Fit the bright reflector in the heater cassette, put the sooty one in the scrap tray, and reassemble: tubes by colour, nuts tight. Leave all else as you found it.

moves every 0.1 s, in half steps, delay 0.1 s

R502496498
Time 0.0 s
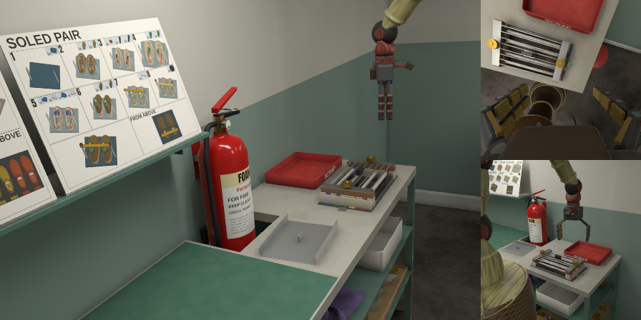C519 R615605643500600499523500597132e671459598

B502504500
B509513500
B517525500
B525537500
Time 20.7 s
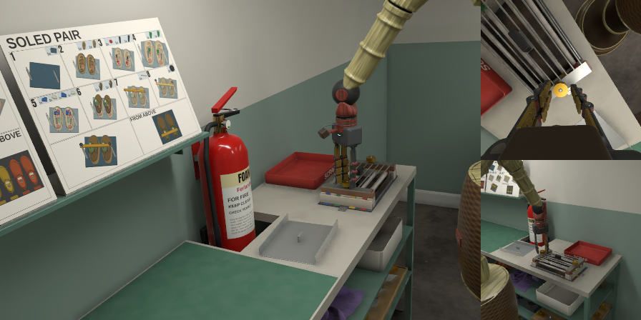C519 R572641592500600500529500404044e630490559

R502498500500526500500
R502496498500436500500
R502496498500386502500
R502496498500376502500
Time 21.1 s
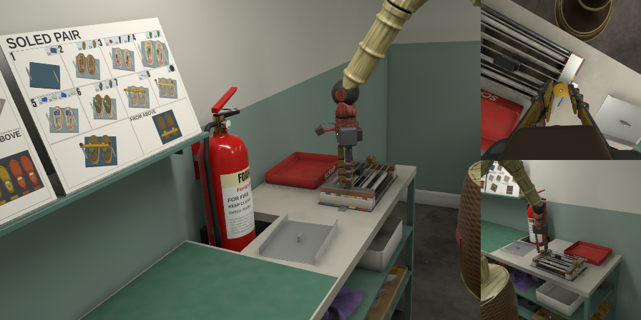C519 R572641592500600500506500400032e630490560

R500496498502374500491
R500496498502374500500
R499496496502374500500
R499496496500376500500
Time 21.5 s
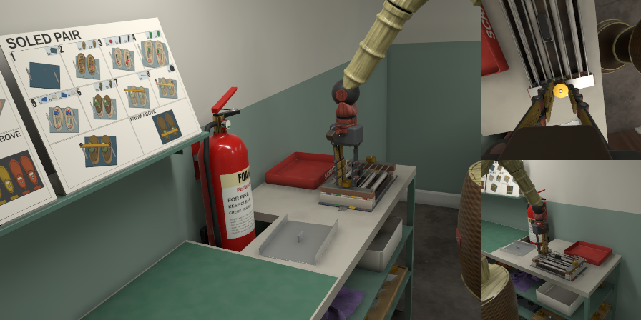C519 R572641592500600500581500441031e630490560

R499496496500376500500
R501496496500374500500
R501496496500374500500
R501496496500376500500
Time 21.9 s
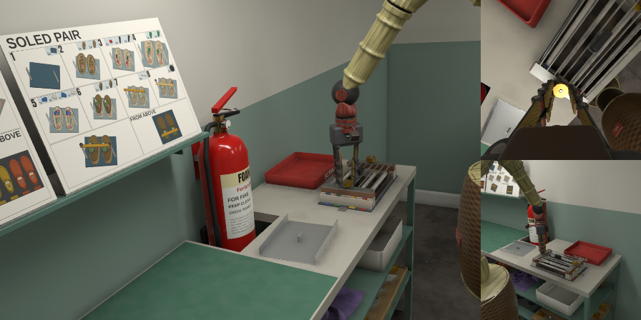C519 R572641592500600500597500525031e630490559

R503496495500376500500
R503496495500374500500
R503496495500374500500
R503496495500374498500
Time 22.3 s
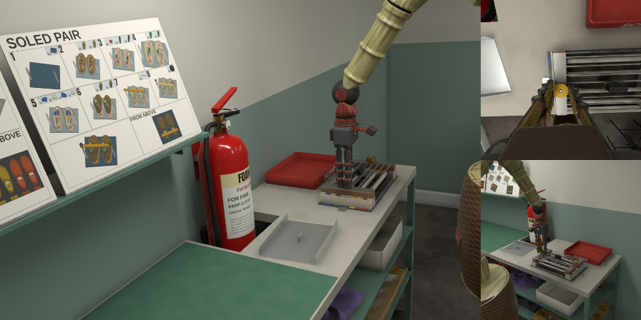C519 R572641592500600500542500591031e630490559

R504496497502376498500
R504496497502376500500
R506496497502374500500
R504496499502374500500
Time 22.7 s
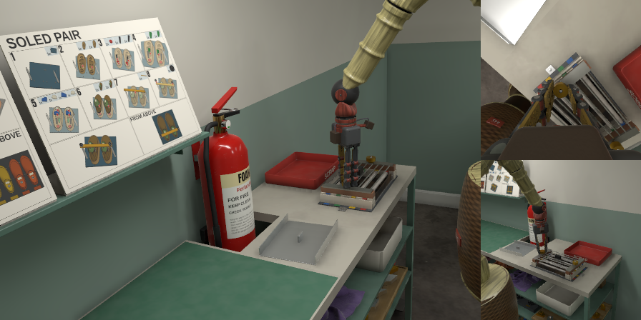C519 R572641592500600500456500590031e630490559

R504496499502374500500
R504496499502376500500
R504494501502376500500
R502492502502376500500
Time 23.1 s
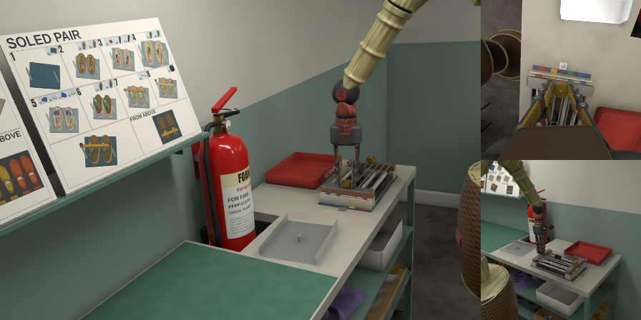C519 R572641592500600499403500523031e630490559

R502490502502374500500
R500490502502382500500
R500490502502424500500
Re486488504
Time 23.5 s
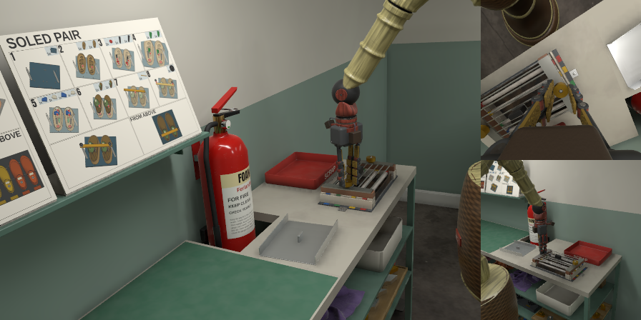C519 R572641592500600499420500440031e630490559

Re486488504
hold
hold
R500492500502496502513
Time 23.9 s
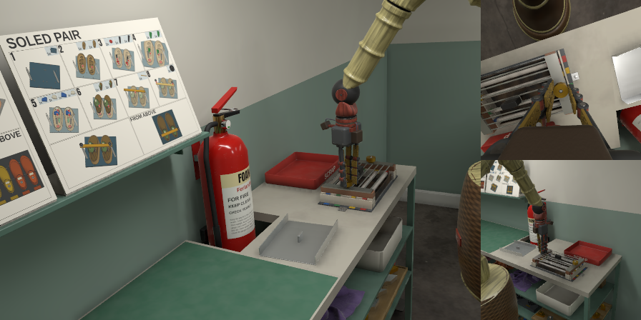C519 R572641592500600499428500430031e629489560

R500496500502492502500
R500496500500492500500
R498496500500504500500
R500496500500548500500
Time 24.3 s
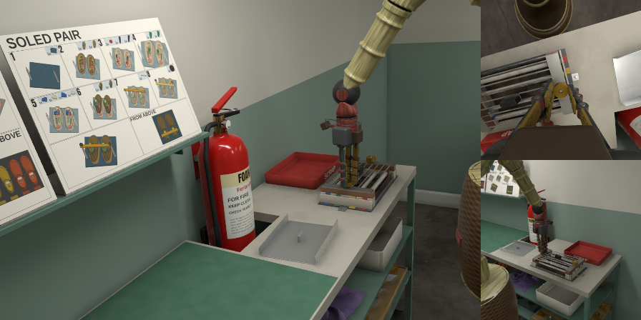C519 R572641592500600500431500427031e629489560

R500496500500594500500
R504498499500620500500
R504498499500624500500
R504498497500626500500
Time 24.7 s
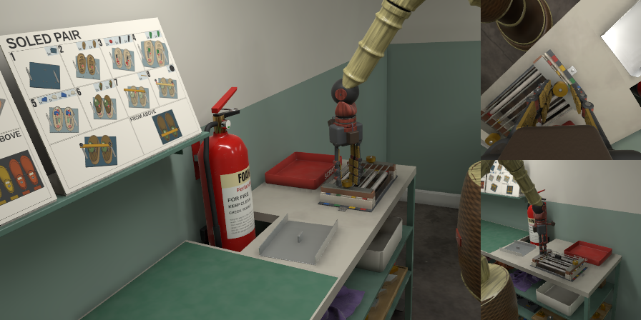C519 R572641592500600500404500473044e629489560

R502498498500626500500
R502498500500626500500
R502498500500626500500
R502496500500626502500
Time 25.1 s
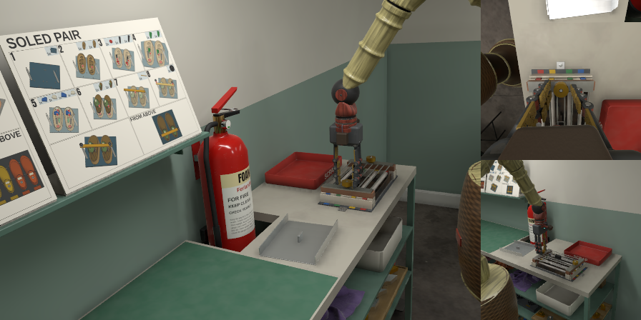C519 R572641592500600500419500558044e629489560

R502496500500624502500
R502496500498624500500
R502498500498626500500
R502498500498626500500
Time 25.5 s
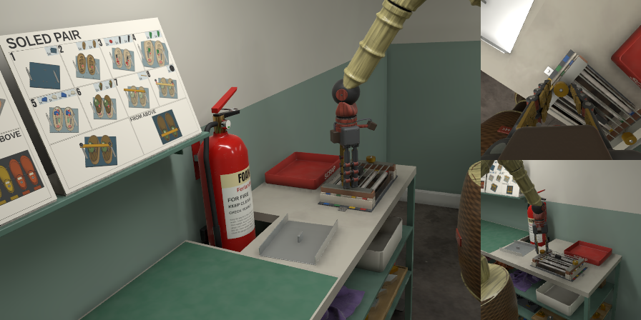C519 R572641592500600500494500600044e629489560

R502498498500626500500
R502496498500624500500
R502496500500624500500
R502496500500626502500
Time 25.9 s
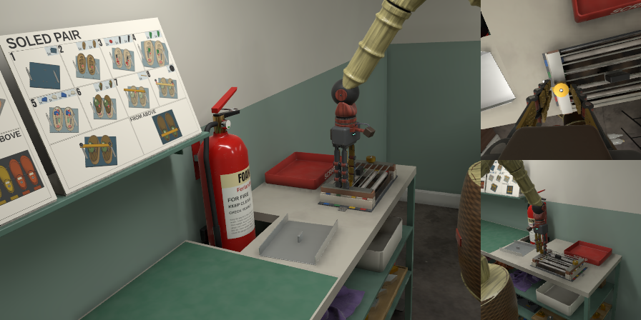C519 R572641592500600500574500567044e629489560

R502498500500626502500
R502498498498626500500
R504496499498626500500
R502496500500626500500
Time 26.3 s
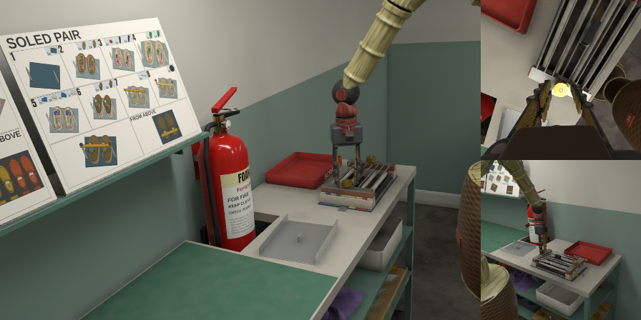C519 R572641592500600500599500484044e629489560

R502496500500624502480
R502498498500624502500
R502498500498626500500
R502498500498626500500
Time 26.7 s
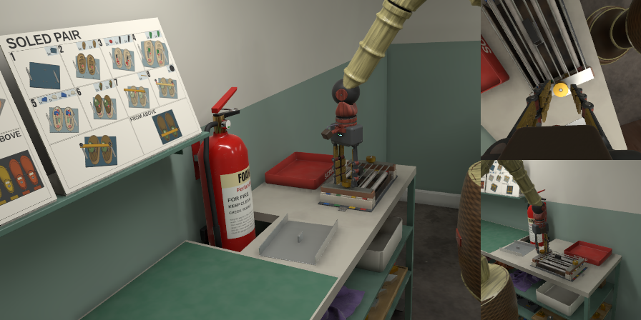C519 R572641592500600500550500413044e629489560

R502496500500608500500
R502496498500526500500
R502496498500436500500
R502496498500386500500
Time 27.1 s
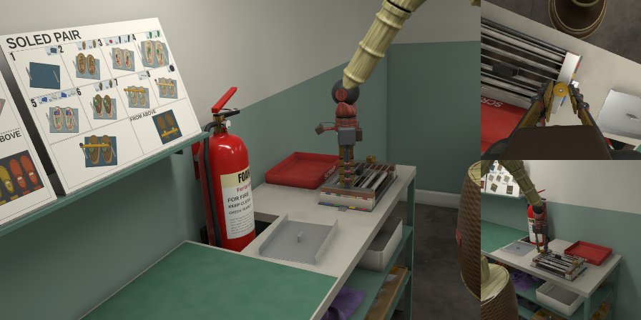C519 R572641592500600500488500401032e629489560

R502496498502374500500
R502496498502374500500
R502496498500376500492
R502496498500376500500
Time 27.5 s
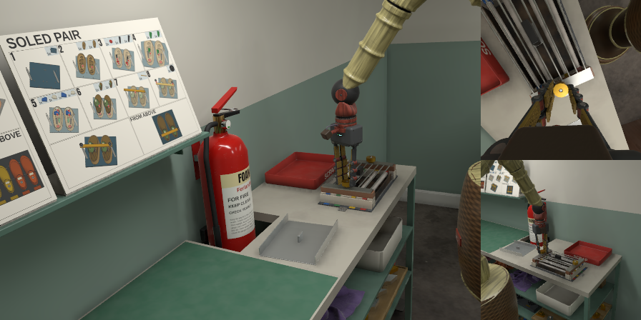C519 R572641592501600500574500433031e629489560

R502496498500374500500
R502496498500374500500
R502496498500376500500
R502496498500376500500
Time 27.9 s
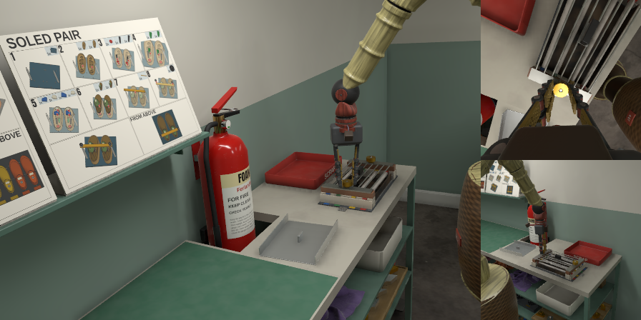C519 R572641592500600500600500504031e629489560

R502496498500376500500
R502496498500376500500
R502496498502376500500
R502496498502376500500
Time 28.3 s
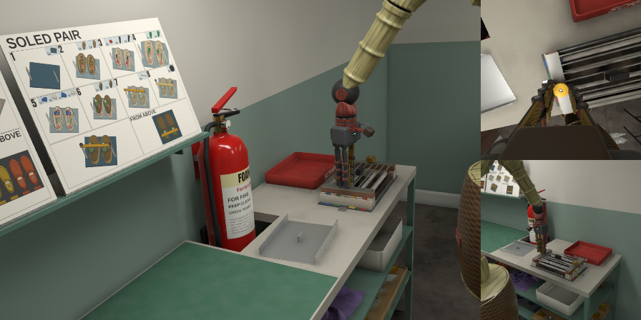C519 R572641592500600500560500580031e630489560

R502496498502376500500
R502496498502376500500
R502496498502374500500
R502496498502374500500
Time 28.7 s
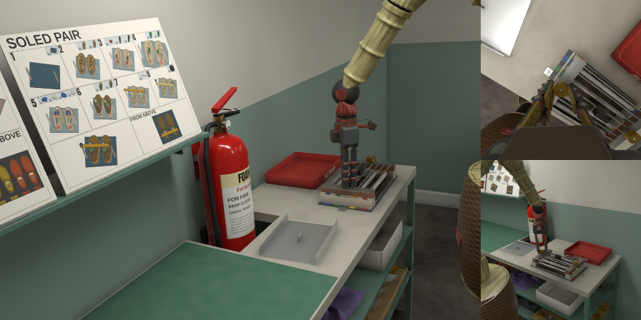C519 R572641592500600500477500597031e630489560

R502496498502376500500
R502496498502376500500
R502496498502376500500
R502494498502376500500
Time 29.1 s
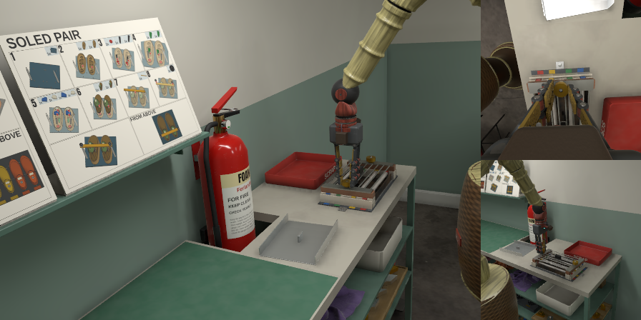C519 R572641592500600499410501544031e630489560

R502492498500376500500
R502490500500374500500
R502490498500382502500
R502490498500424502500
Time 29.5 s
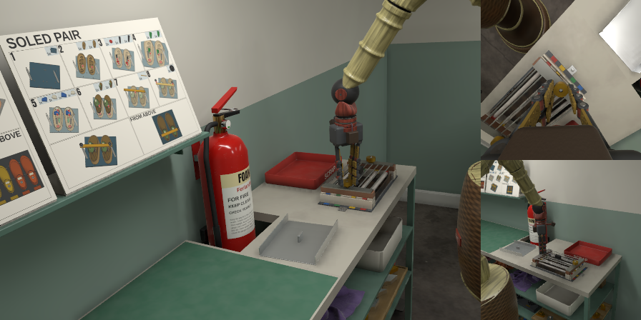C519 R572641592501600500409500458031e630489559

hold
R502490498500496500500
hold
hold
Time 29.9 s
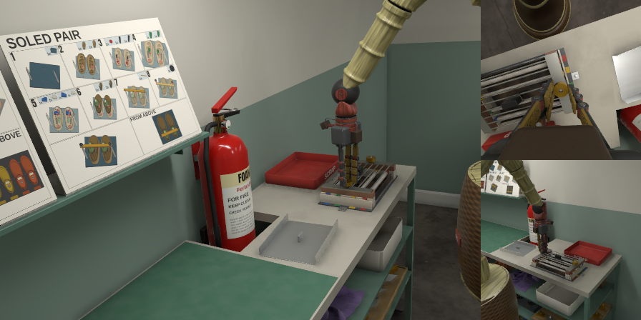C519 R572641592500600500428500430031e630489559

R502492498500496500513
R502496498500494500500
R502496498500494500500
R500496500500504500500
R500496500500546500500
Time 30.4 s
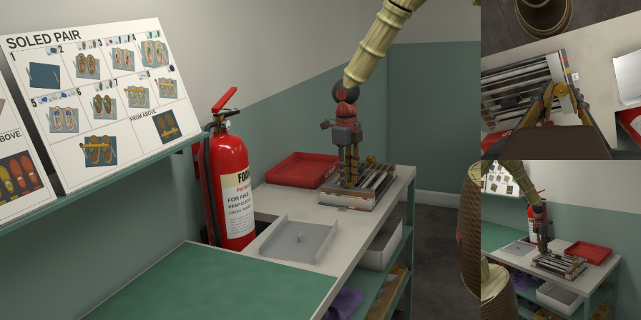C519 R572640592500600500431500428037e630489559

R500498500500594500500
R502498500500620502500
R502498500500624502500
R502496500500626500500
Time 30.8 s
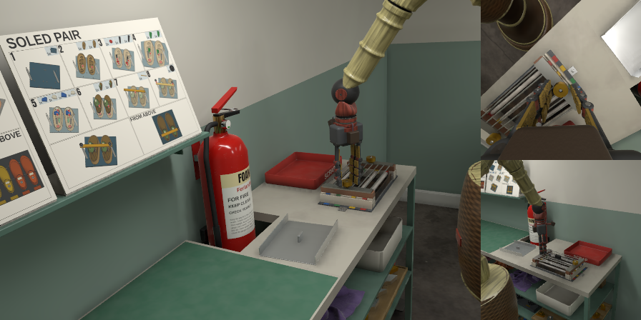C519 R572641592500600500404500473044e630489559

R502496500498626500500
R500498500498626500500
R502498500500626500500
R502496500500624500500
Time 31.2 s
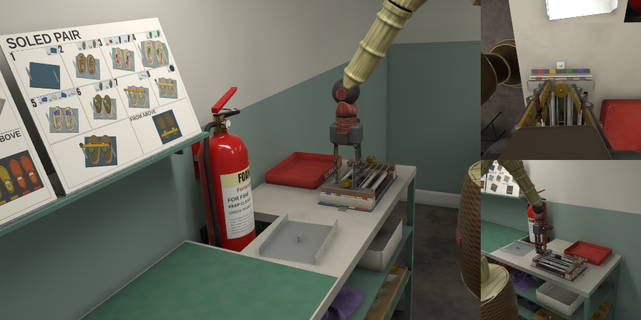C519 R572640592500600500419500559044e630489560

R502496498500624500500
R502496500500626500500
R502498500500626500500
R502498500498626502500
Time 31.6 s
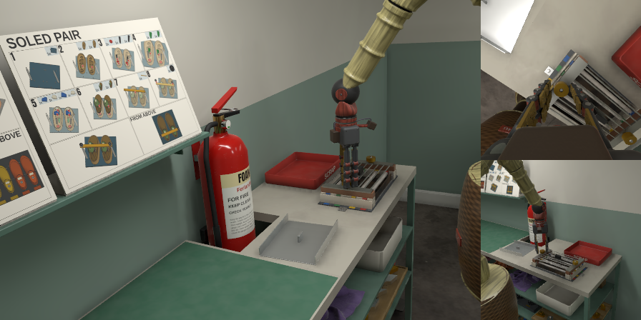C519 R572640592500600500506500600044e630489559

R502498500498626502500
R502496500500626500500
R502496500500624500500
R502496498500624500500
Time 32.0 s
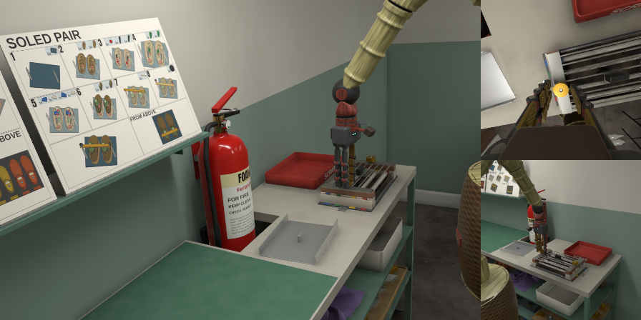C519 R572641592500600500575500567044e630489559

R502496498498626500500
R502498500498626500500
R502498500500626502500
R502498500500624500500
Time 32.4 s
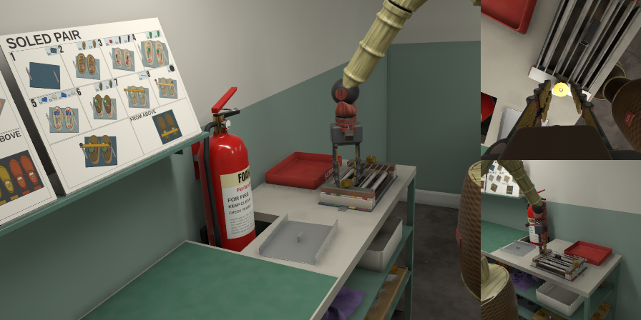C519 R572640592500600500599500484044e630489559

R502496498500624500480
R502496500498626500500
R502496500500626502500
R502498500500626502500
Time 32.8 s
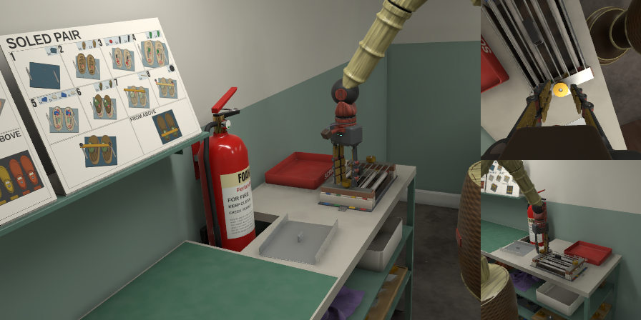C519 R572640592500600499539499408043e630489559

R502498498500608500500
R502498498500526500500
R504496497500436500500
R504496497500386500500
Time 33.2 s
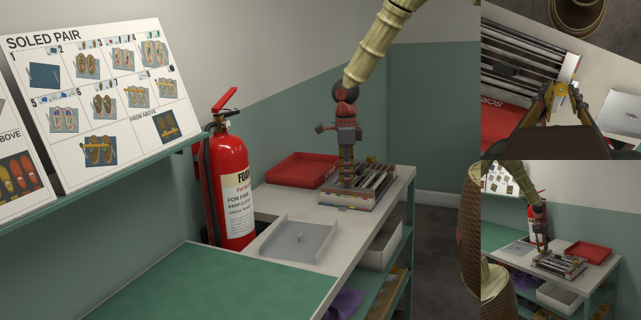C519 R572640592500600500489500401031e630490559

R504496497500376500492
R504496497502374500500
R502496498502374500500
R502496500502374500500
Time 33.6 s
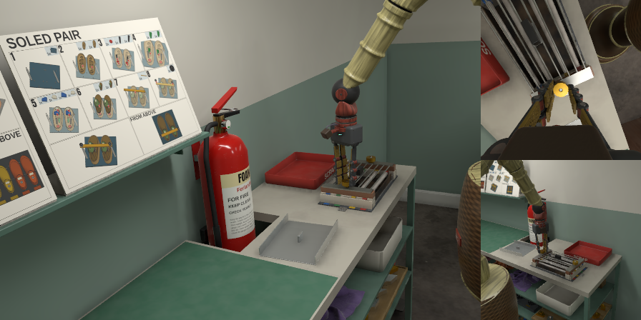C519 R572640592500600500566500425031e630489559

R502496500500376500500
R502496500500376500500
R502498500502376500500
R502498500502376500500
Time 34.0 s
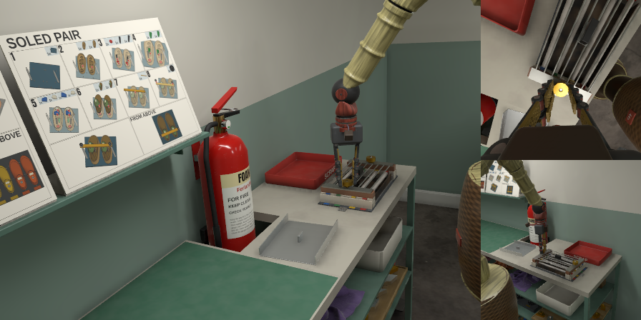C519 R572640592500600500600500504031e630489559

R502498500502376500500
R502498500500374500500
R502498500500374500500
R500498498502376500500
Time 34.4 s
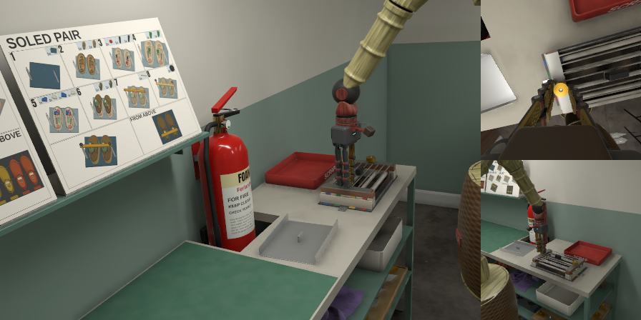C519 R572640592500600500560500580031e630490559

R500498498502376500500
R500498498502376500500
R500498498502376500500
R500498498502376500500
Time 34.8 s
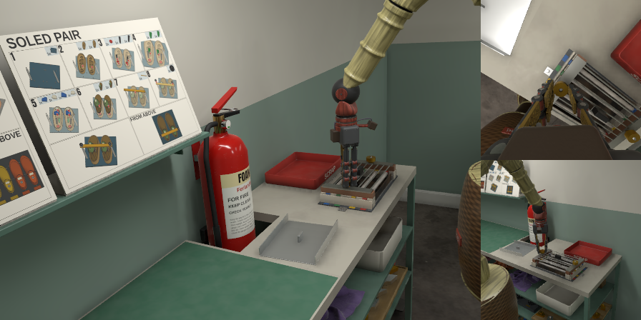C519 R572640592500600500477501597031e630490559

R502498498502374500500
R502498498502374500500
R502498498500376500500
R502496498500376500500
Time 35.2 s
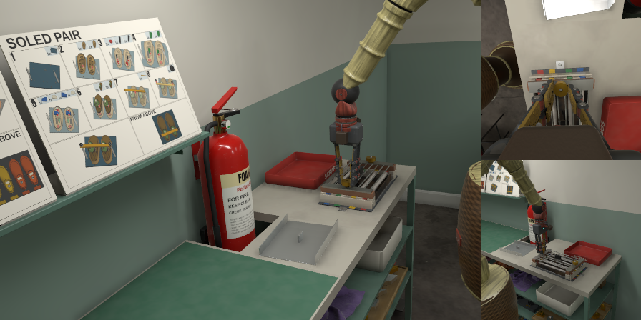C519 R572640592500600500410500543031e630490559

R502494498500376500500
R502492498500376500500
R502492498500384500500
R502492498500424500500
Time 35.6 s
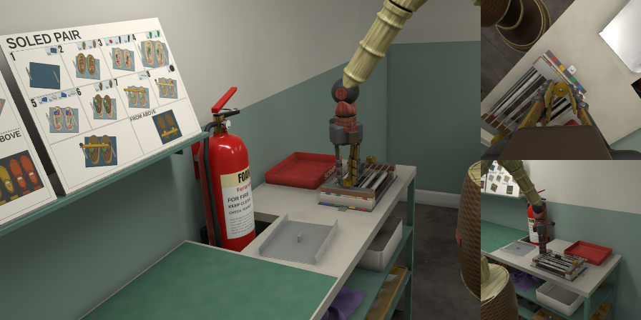C519 R572640592500600500409500458031e630489559

hold
R502496498
hold
R502494498
R502484498
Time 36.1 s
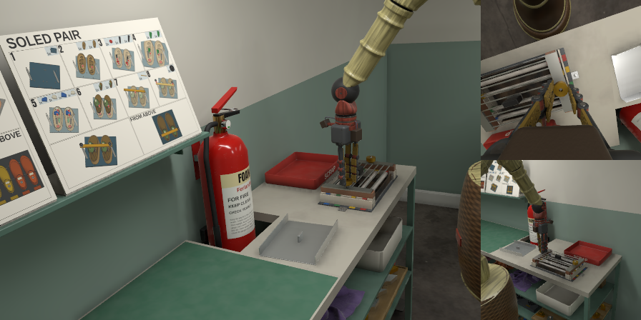C519 R572639592500600500428500430031e631489559

R502470498
R504460497
R503460495500504500500
R502466486500528500500
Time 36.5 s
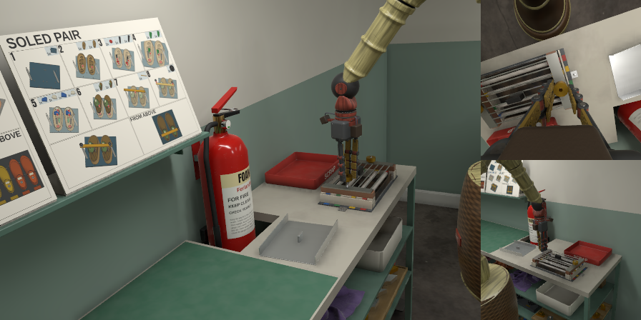C519 R572635592500600500428500430031e633487557

R502476473500558500500
R503490465500582500500
R504506461498596500500
R504516461498602502500
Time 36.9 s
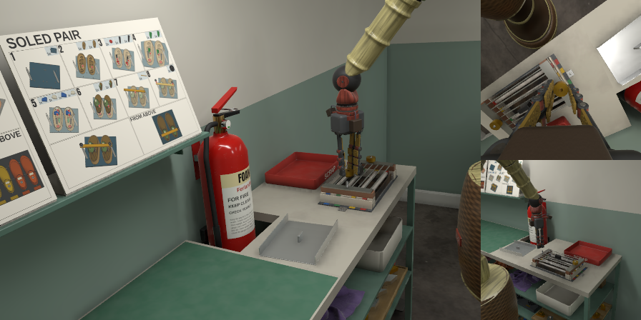C519 R572631587500600500408501460031e636484554

R503518465500602502500
R503518465498602500500
R505520465498602500500
R505520465498602500500
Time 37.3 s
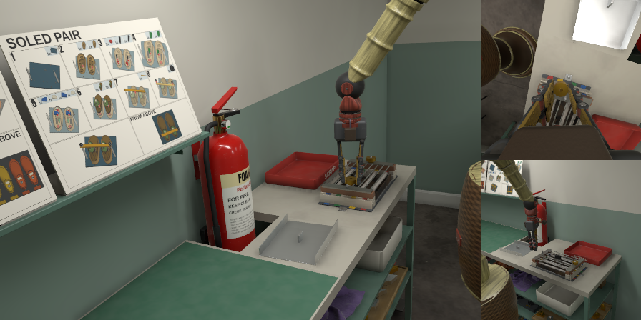C519 R573635580500600500405500531031e635485552

R503520467500602500500
R503522467500602500500
R505528465498602500500
R505534463498602502500
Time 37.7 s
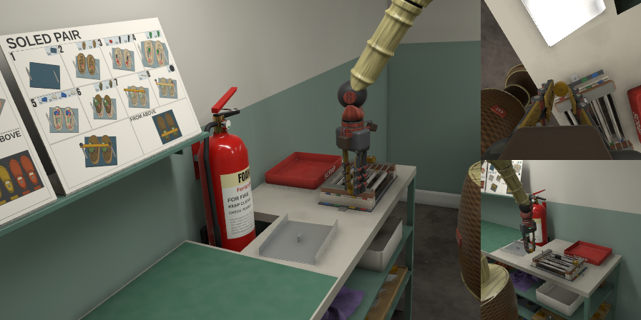C519 R573640573501600500449500586031e632487550

R505540463498596502500
R505550467500578500500
R504554475498556500500
R502544488498530502500
